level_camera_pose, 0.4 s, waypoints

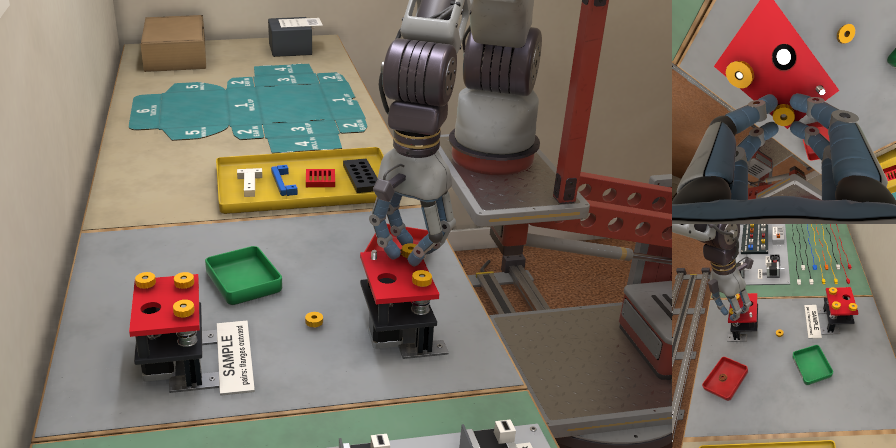R 103 582 957, 0 100 1, -84 -1 55, 13, tips 18 -14 147, 18 15 146, -18 15 147, -18 -15 147. Camera 1502, 0 50 87, 100 0 0
R526645489500600501416499555013t500500500i500500500m500500500r500500500

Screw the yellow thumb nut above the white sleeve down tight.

R526645489500600501408500462013
